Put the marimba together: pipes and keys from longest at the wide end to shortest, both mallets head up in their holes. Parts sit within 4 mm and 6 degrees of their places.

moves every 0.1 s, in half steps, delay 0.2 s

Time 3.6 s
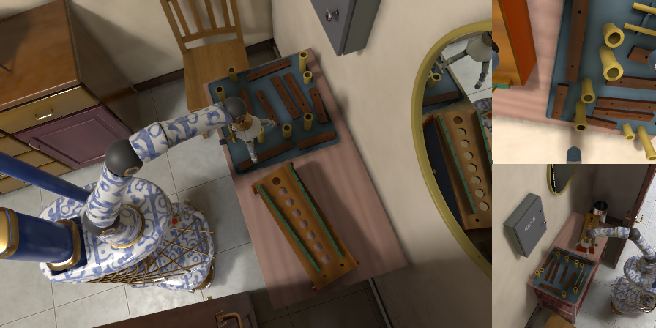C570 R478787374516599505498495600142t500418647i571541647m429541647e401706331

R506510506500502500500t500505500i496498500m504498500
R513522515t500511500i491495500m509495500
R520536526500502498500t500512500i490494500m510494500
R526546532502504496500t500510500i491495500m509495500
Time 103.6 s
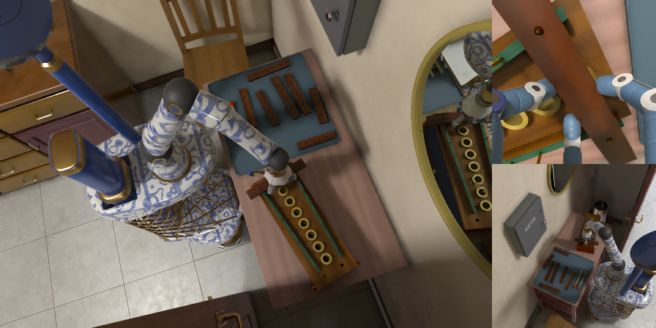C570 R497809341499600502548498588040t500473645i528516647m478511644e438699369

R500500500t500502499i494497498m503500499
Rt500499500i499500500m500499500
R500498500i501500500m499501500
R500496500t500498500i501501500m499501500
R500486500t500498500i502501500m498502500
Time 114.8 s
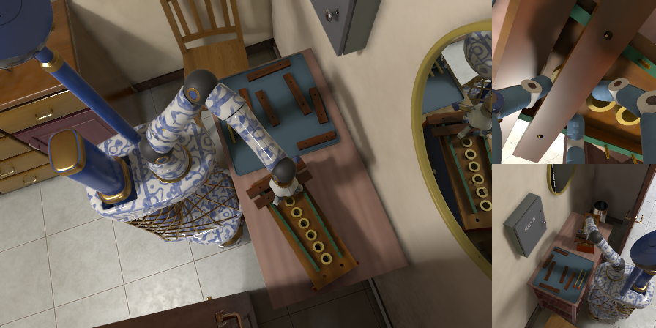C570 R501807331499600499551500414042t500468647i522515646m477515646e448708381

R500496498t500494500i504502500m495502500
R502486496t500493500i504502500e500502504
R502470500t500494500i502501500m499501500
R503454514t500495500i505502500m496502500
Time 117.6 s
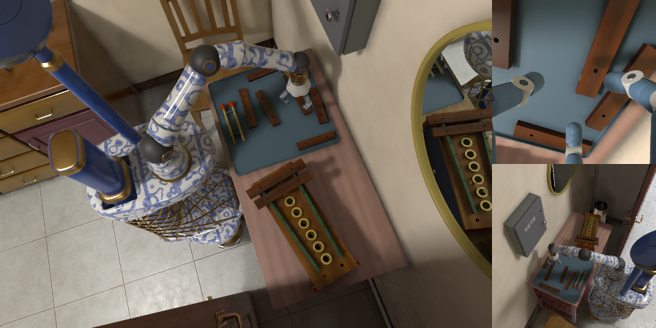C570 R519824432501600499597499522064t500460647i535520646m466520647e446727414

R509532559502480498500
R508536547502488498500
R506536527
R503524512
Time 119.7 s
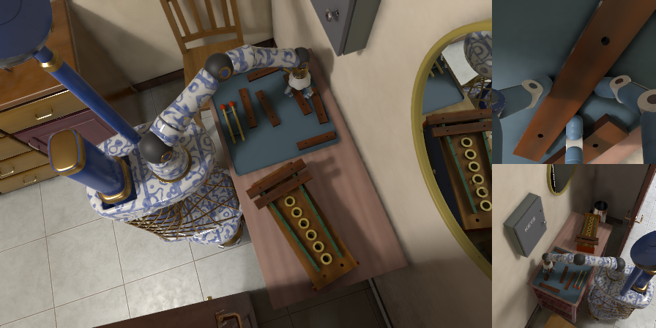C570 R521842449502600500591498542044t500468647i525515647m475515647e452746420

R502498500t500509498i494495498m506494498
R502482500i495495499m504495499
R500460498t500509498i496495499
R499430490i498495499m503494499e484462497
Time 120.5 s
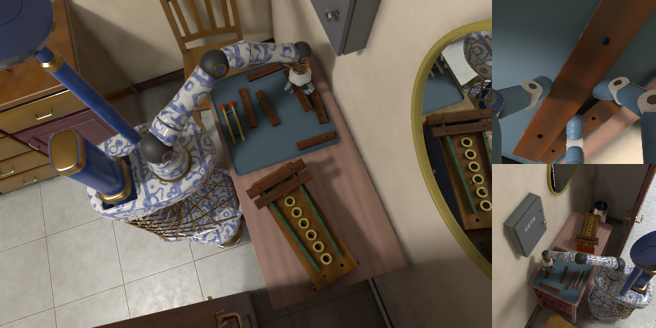C570 R521829446502600501591498542040t500469646i523514645m478514645e449738419

R492432421498506502500
R492450427498520502500i499494499m502493498
R493466439498532500500
R495476441498538500500
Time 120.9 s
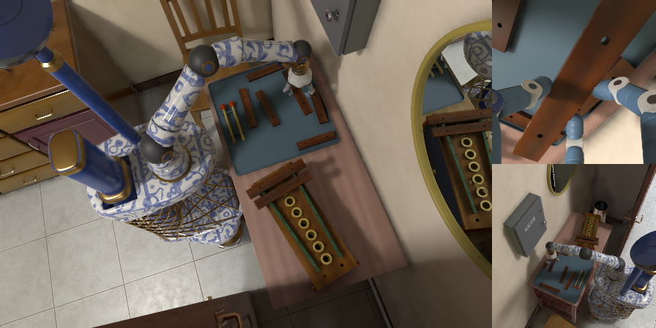C570 R519810430502600500592498538040t500469646i523514645m478514646e444721410

R495476437500540500500
R494478427500538502500e489476485
R491480417500538502500e489476483
R489480407498538500500i500494499m501493499
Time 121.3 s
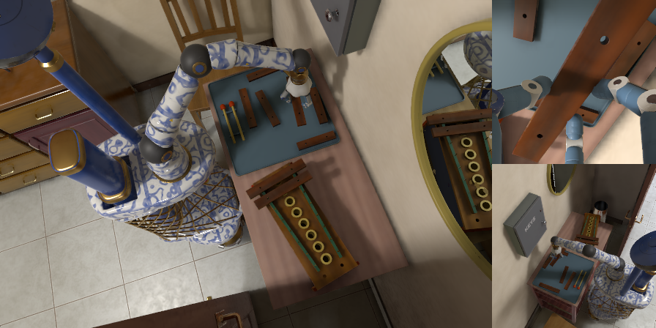C570 R518805417502600500599498511041t500468647i523514645m478513645e441715406

R488482397498538500500
R489484391500538500500
R489484389500536500500
R489484389498536502500
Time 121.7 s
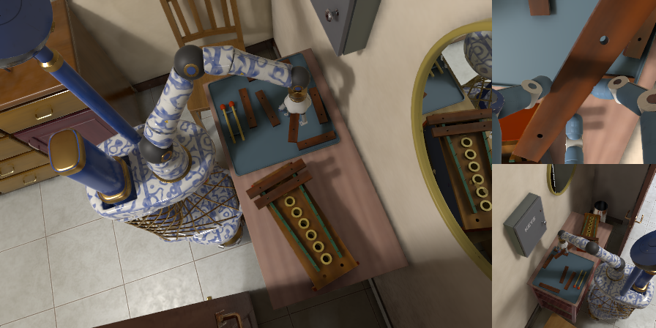C570 R516802399502600500599498486041t500468647i523514645m478513646e439710401

R489486389498536502500
R489486389500536500500e508492473
R489484389500536500500e510496473
R487484391498536500500
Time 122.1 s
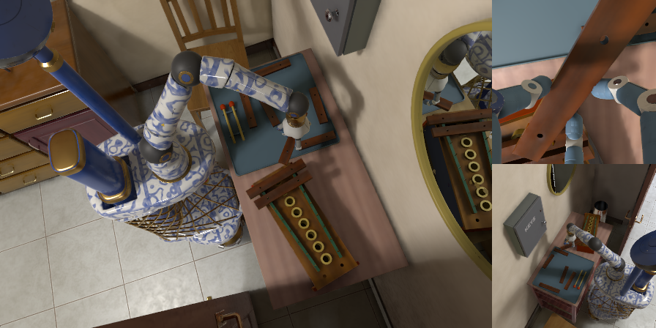C570 R513799375501600499591499460041t500468647i523513645m478513646e439706393

R487486389498536502500
R489486389500538502500
R490486393500536500500
R491490413498536500500
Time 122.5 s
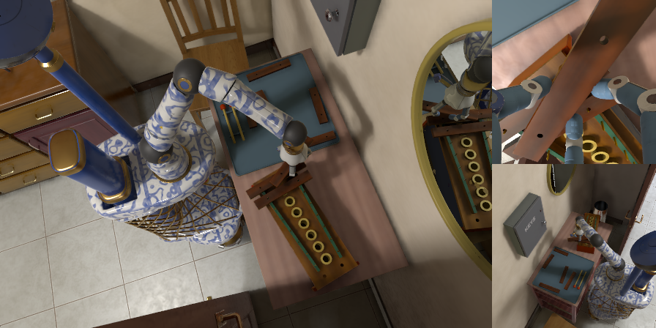C570 R510796351501600499577499436041t500468647i523513645m478513646e442705386

R491498435498536500500
R493510437500526500500
R493522433500514500500e530520476
R494532449
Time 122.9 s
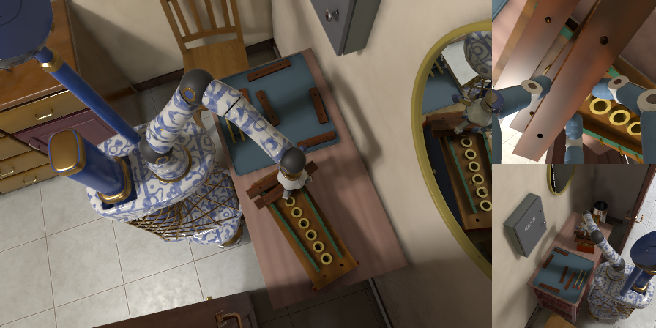C570 R508794331500600499557499418041t500468647i523513645m478513646e447707380

R498532478
R498520494
hold
hold
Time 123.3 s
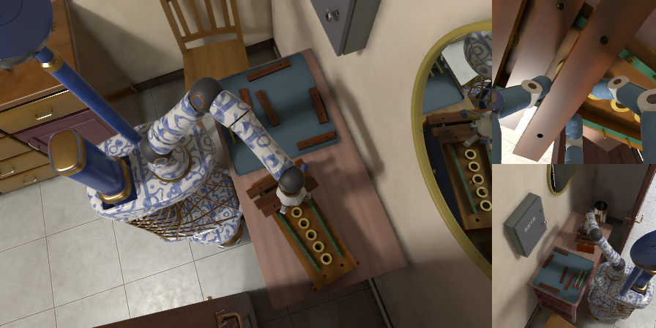C570 R507800321500600500551500414041t500468647i523513645m478513646e452711375

hold
R500504500
R500510498
R500514498
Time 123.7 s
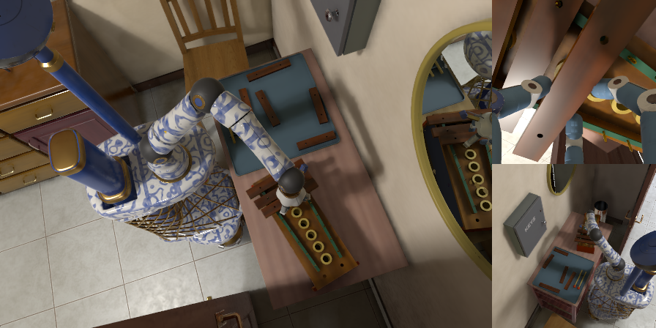C570 R507801321500600499551499414041t500468647i523513645m478513646e453711375

R500514500
R500514500
R500512500
R500512500
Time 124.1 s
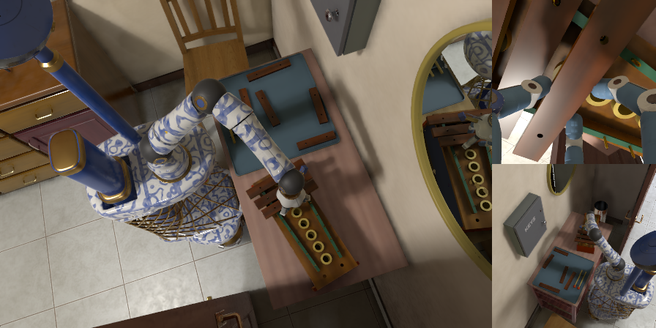C570 R507804321500600499552499414041t500468647i523513645m478513646e454712375

R500510500
R500506500
hold
hold
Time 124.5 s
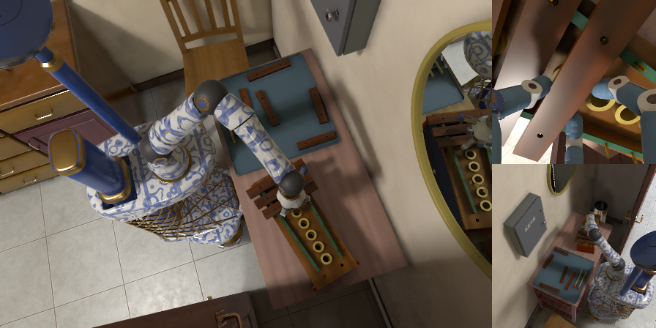C570 R507807321500600499551499414041t500468647i523513645m478513646e455713375

hold
Rt500505498i500497499m500497499
Rt500501500i499500500m501500500
R500498498t500499500i501500500m499500500
R502496496t500498500i502501500m498500500
R502486498t500498500i503501500m497501500
R500468502t500498500i503501500m497501500
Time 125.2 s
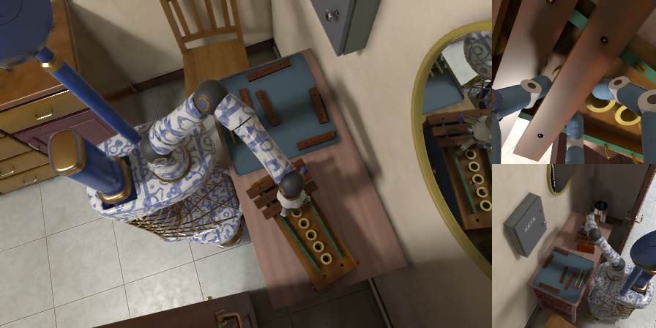C570 R507807321500600499551499414042t500467647i523515645m478514646e455713375

R498456522t500496500i506503501m493504501
R494450554t500494500i508504501m491505501
R493460568500494502500t500496500i507504501
R493478562500480502500m495503500
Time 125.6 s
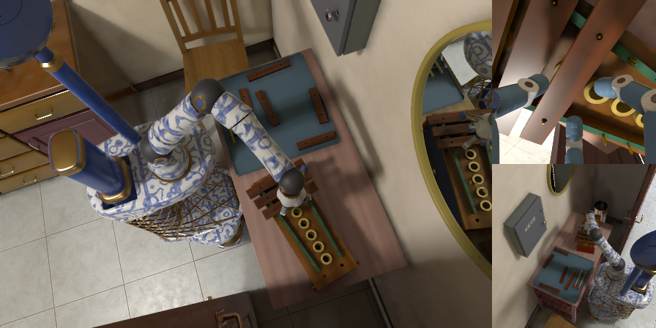C570 R507801322501600499551499414049t500464647i527516646m474515646e452710376

R496496556500470500500e474486522
R493504558502464500500e474488520
R490510571500462500500i501500500m499500500e472486522
R489514589500462500500
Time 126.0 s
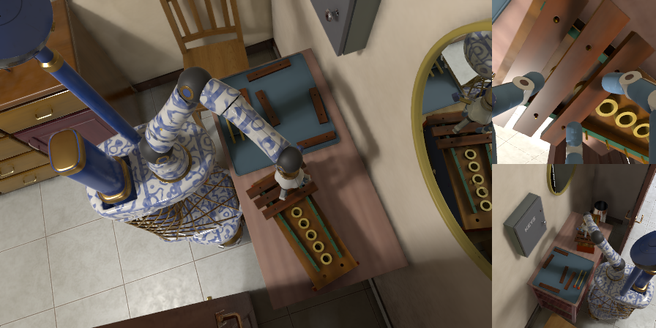C570 R506796335500600499562499421062t500460647i533519647m466520647e444705382

R488518603500462502500
R488518605500462502500
R488518605500462500500
R487518607502462500500
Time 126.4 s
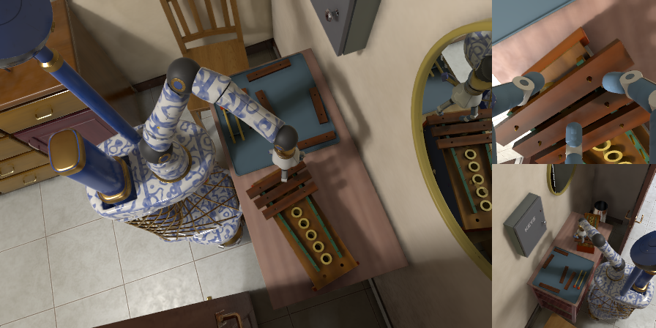C570 R503799357500600499584499445063t500460647i534519647m466520647e435702389

R487520607502462500500
R488520605500462500500e481504533
R488518605500462500500e483508535
R487520607502460500500e487510531
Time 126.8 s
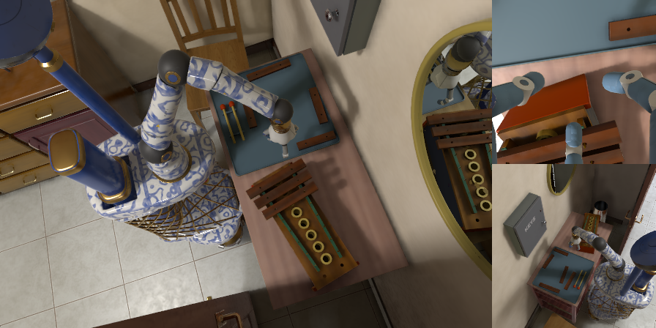C570 R501803377501600499595499468063t500460647i534519647m466520647e431701393

R488520605502462500500
R488518605502462500500
R487520607500462500500
R488520605500462500500
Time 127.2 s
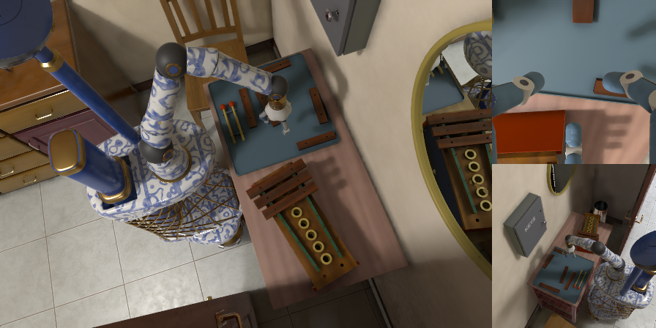C570 R499807400501600499600499497063t500460647i534519647m466520647e428703400

R488520605502462500500
R488520605502462500500
R488520605502462500500e499532542
R487520607502462500500
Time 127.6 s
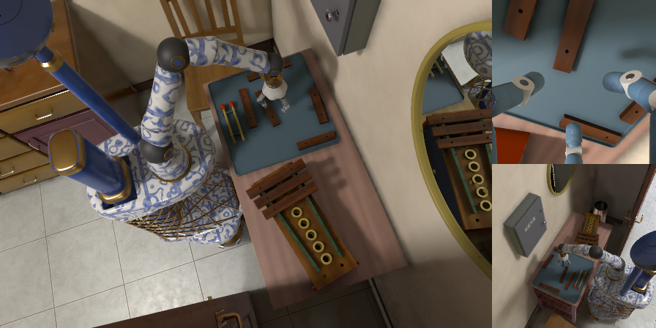C570 R496811423501600499597499525063t500460647i534519647m466520647e428708407

R486520605502462500500
R488518599502462500500
R489518585502462500500
R493516566500462500500
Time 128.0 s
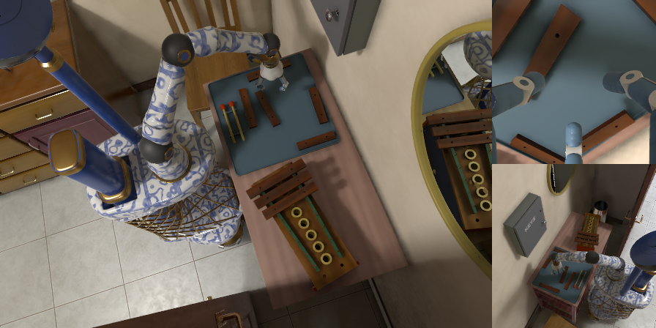C570 R493816447501600499586500552063t500460647i534519647m466520647e428715416

R494518554500466498500
R494524556502472498500
R493538558502482500500
R495560558502492500500
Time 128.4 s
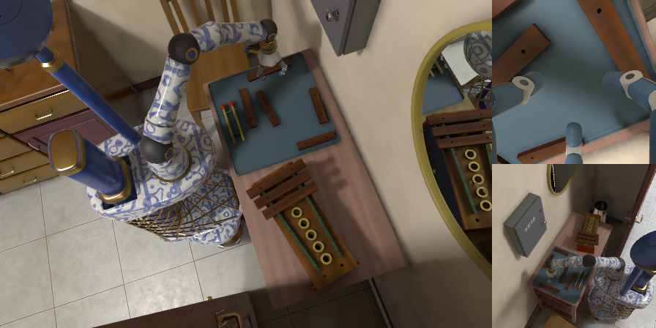C570 R492819462501600499568500573063t500460647i534519647m466520647e430723422

R496564546
R496552524
R498532506
R500512500
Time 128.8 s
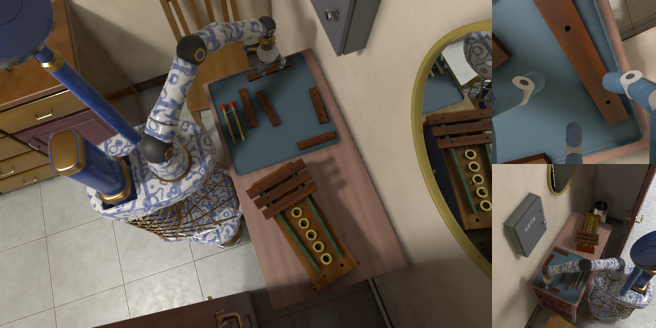C570 R490832475502600499562500579063t500460647i534519647m466520647e433735429

hold
hold
hold
R502516502
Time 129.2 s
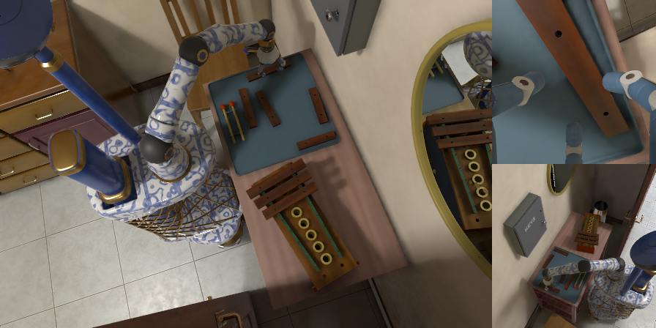C570 R490835475502600500562499579063t500460647i534519647m466520647e433736429

R504532504502500500500
R502532502e503520508
R500522498e499514508
R503510492
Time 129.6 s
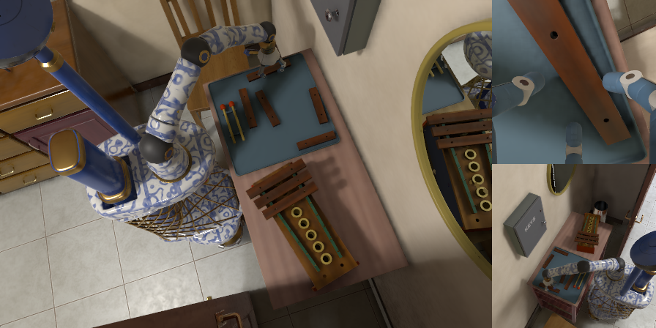C570 R491839476502600501562499579063t500460647i534519647m466520647e434738430

R507502485
R508498481
R506500480i499500500
R502500494
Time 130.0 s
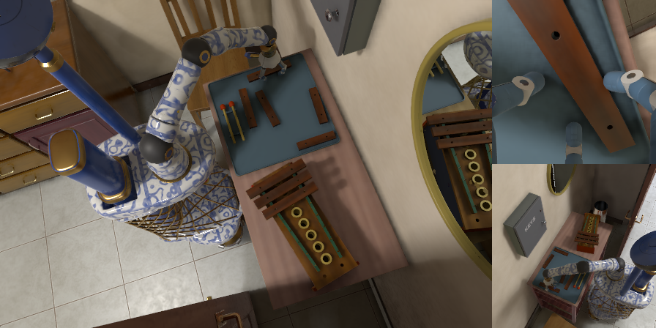C570 R492841474502600501562498579064t500460647i535520647m466520647e435739430

R500502506
R498504506
R498504502t500503500i497499500m502499500
R500506500t500506500i496497500m504498500
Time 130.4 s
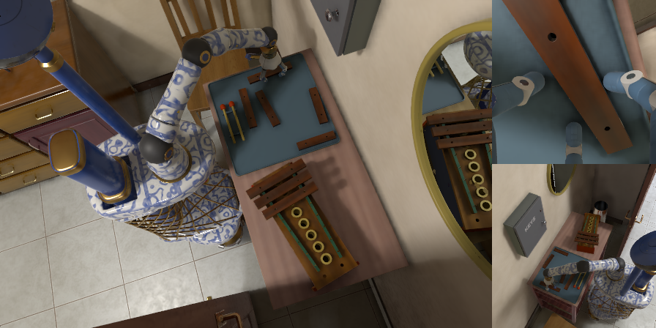C570 R492841473502600501562498579064t500460647i535520647m466520647e435739430

R500508502t500508500i494496500m507496500
Rt500512500i490494500m510494500
R498504502t500504500i499499500m502499500
Rt500503498i496498498m502499498
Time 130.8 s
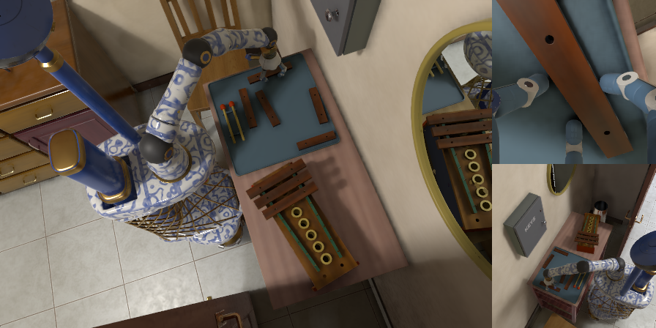C570 R492842473502600501562499579054t500465647i531517647m470517647e435740430

Rt500505497i493496497m506497497
Ri492496497
Rt500507498i491495497m508496498
R500498500m507498499
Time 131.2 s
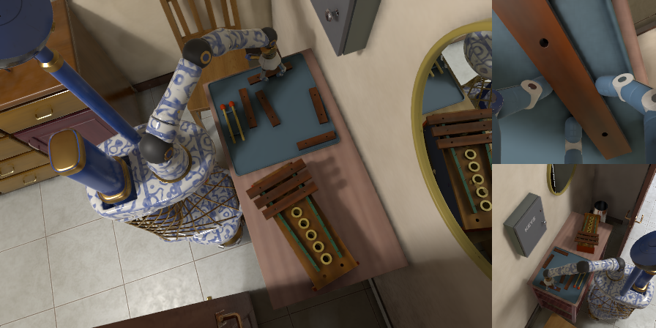C570 R492843473502600501562499579045t500470646i527515646m474514645e435740430

R502482498t500506499i490495498m506499499
R502462494i490494497m506500499
R504442474
R506430450m506501498
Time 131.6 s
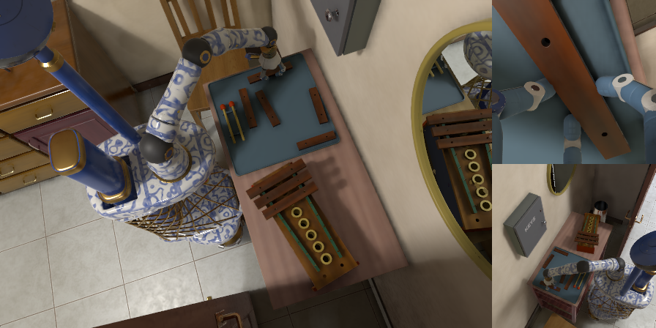C570 R492841473502600501562498579041t500473645i527516646m476512645e435739430

R510434427500498500500
R513446409498496500500m506502499
R516458399498496502500i491494497m506502499
R516466395e500450454
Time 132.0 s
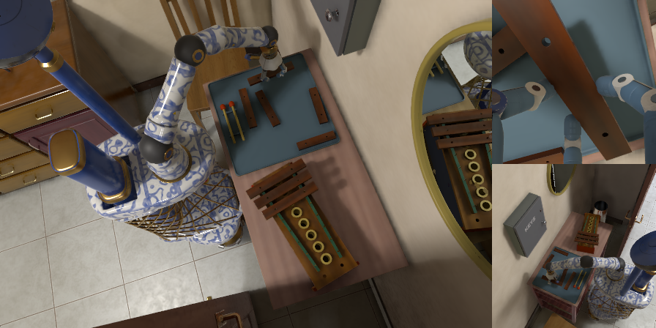C570 R493827461502600501561498579041t500473645i527516646m477512645e433727423

R514470395498496502500
R514470395
R516472395500498500500
R514472395500498500500
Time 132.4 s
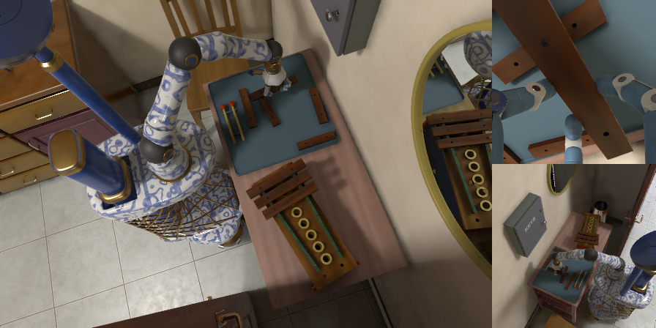C570 R496820439501600501559499581041t500473645i528516646m477513645e433715413

R514472395498496500500t500503499m506502498
R514472395
R516472397498498502500t500504499m505498498e501478458
R516472395498498502500e501482460
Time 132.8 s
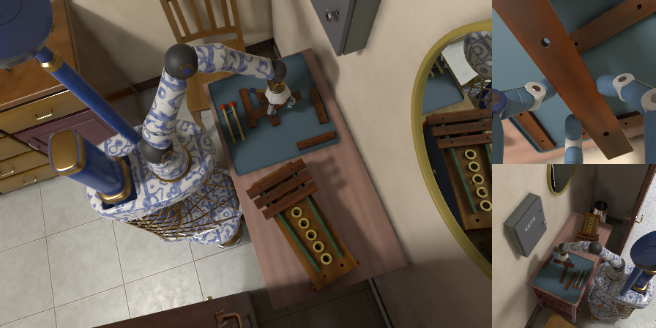C570 R500814416502600501557498582041t500473645i528516646m477513645e434707401

R514472395498498500500e501482456
R514472395500498500500e501484456
R514472397500496500500
R516472397
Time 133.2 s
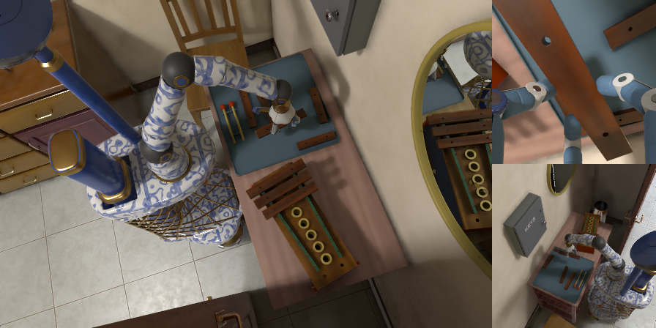C570 R503808393502600501556499583040t500474645i528516646m477511645e434702391

R516472395498498500500
R514472395498498500500
R514472397498496500500
R516472397
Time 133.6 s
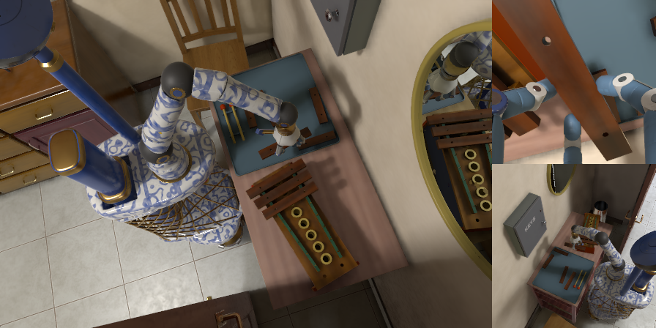C570 R506803370501600501554499584040t500474645i528516646m477511644e435700381

R516474395500498500500
R514474395500498500500m505501499
R514472395498496500500e524512470
R516474395
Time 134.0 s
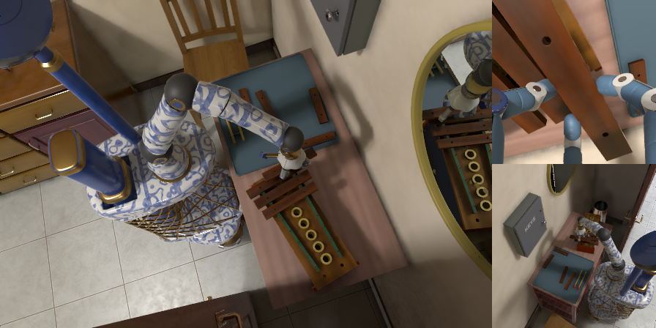C570 R509797348501600501552499585040t500474645i528516646m477511644e438700373

R516480395500496500500
R514492395500496500500
R513518409
R512540427
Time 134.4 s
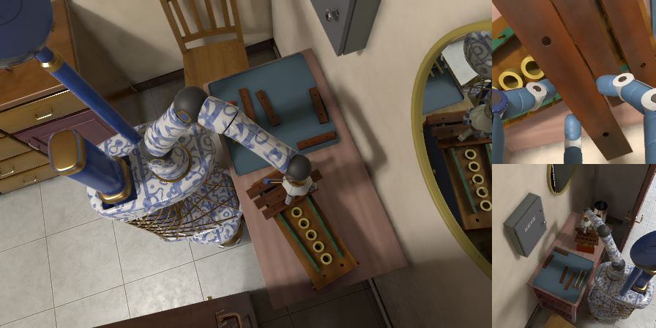C570 R512792325501600500549499587040t500474645i528516646m477512645e444703365

R507544456
R501536482
R498520498
hold
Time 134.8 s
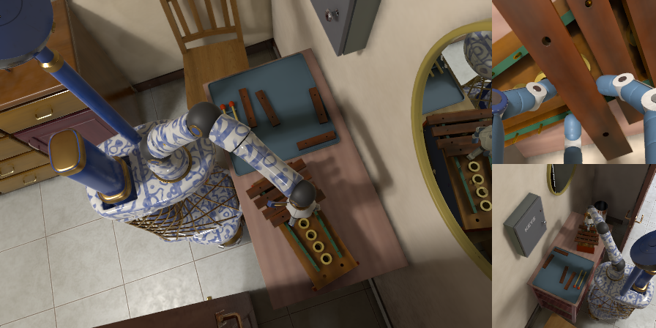C570 R514800311501600500549499587040t500474645i528516646m477512645e452710356

hold
Rm506502499
hold
R500504498502498502500
R498510498504498504500
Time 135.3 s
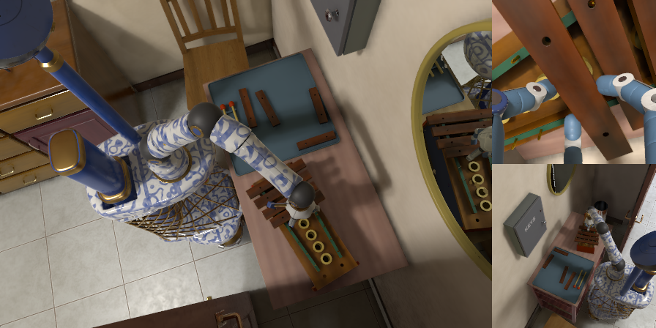C570 R514801312501600500549500587040t500474645i528516646m477512645e452710356

R500514498
R500512500500500502500
R500512500
R500514500
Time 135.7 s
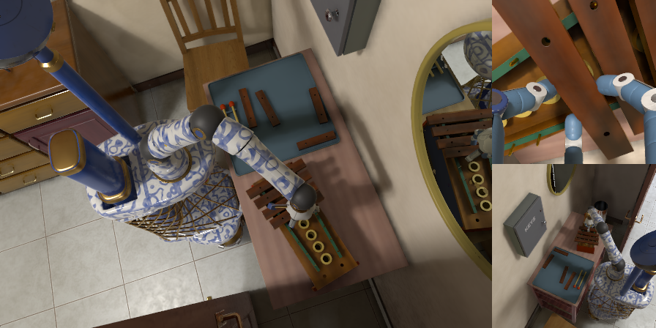C570 R514803311499600501548499588040t500474645i528516646m478512645e454711355

R498512500
R498510500
hold
hold
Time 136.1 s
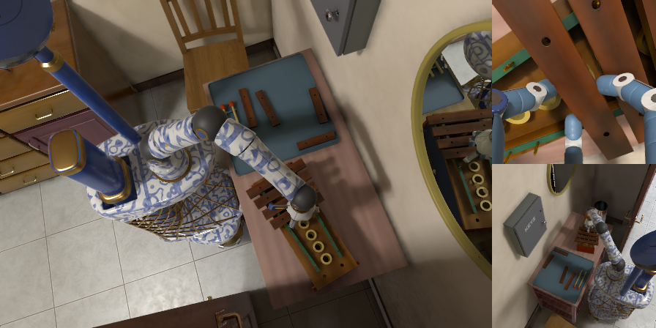C570 R514806311498600501548500588040t500474645i528516646m478512645e455712355

R500502500
hold
Rt500502499i493495498m504501499
Rt500501500i497498500m501500500
R500500500t500499500i501500500m499500500
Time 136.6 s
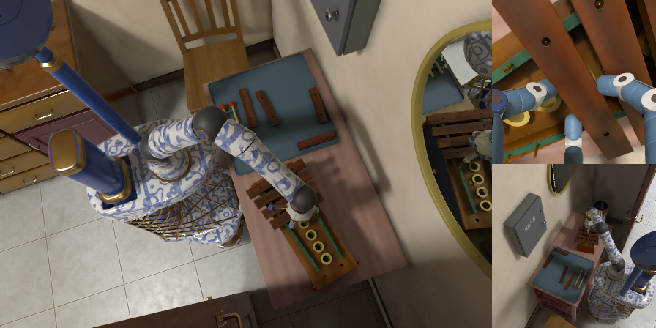C570 R514807311498600501548500588040t500474645i528516646m478512645e455712355

R502498498t500499500i501501500m499501500
R502494496t500498500i502501500m499502500
R500476498t500497500i502501500m498503500
R498458504m498502500
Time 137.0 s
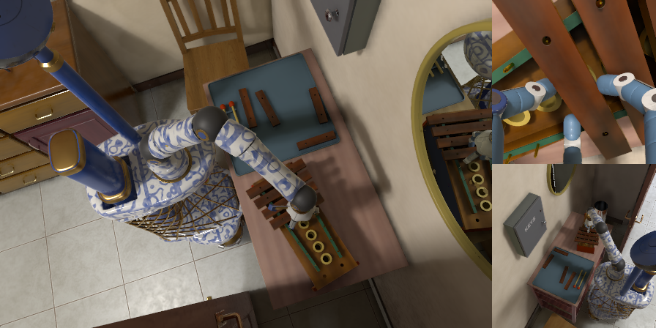C570 R514806311498600501548500588043t500472646i530517647m476512645e455713355

R490440527t500491501i506504500m492505501e474472524
R482434553t500491501i505503500m491505501
R472452578500508500500i503502500m492505501
R465478591500518500500t500496500
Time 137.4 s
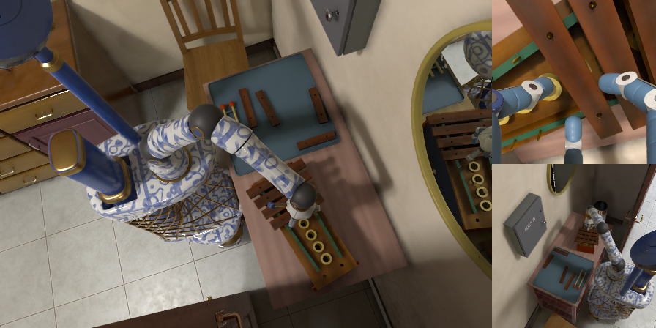C570 R513798313499600501548500588050t500468646i532518647m474515645e452709357

R462502599500524500500
R460516603500526502500
R460524605502524502500
R460528603502520500500
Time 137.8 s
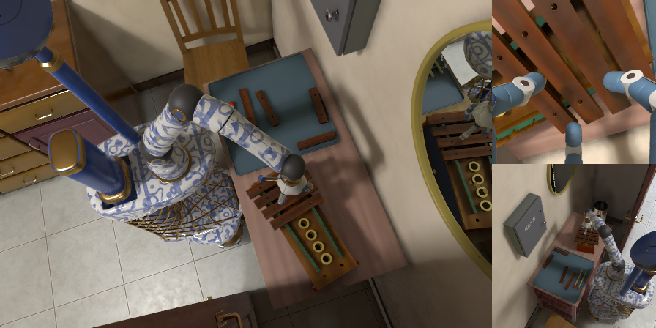C570 R506793332500600501558499582063t500461646i535520647m466519646e440700366

R460530603500518500500
R460528603500518500500e465490535
R460528603500518502500
R460528603500520500500
